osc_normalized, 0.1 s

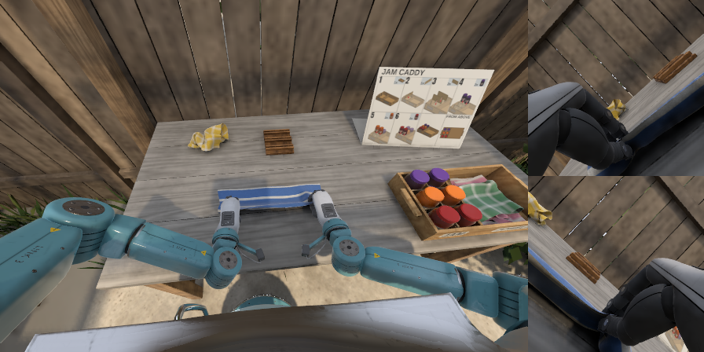R 430 -190 842, 60 0 -80, 80 0 60, 0, tips 17 35 124, 21 47 124, 5 43 123. L 429 62 842, 60 0 -80, -80 -1 -60, 0, tips 13 -34 125, 22 -47 125, 3 -47 125. Base. Camera 129 -6 1393, 60 -5 -80, -8 -100 0

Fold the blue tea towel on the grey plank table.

[0.003, 0.000, 0.000, 0.000, 0.000, 0.000, 1.00, -0.008, -0.071, 0.033, 0.008, 0.075, 0.034, -0.003, 0.064, 0.019, 0.000, 0.003, 0.000, 0.000, 0.000, 0.000, 1.00, -0.010, 0.078, 0.038, 0.010, -0.072, 0.034, -0.008, -0.060, 0.019, 0.000, 0.000, 0.000]
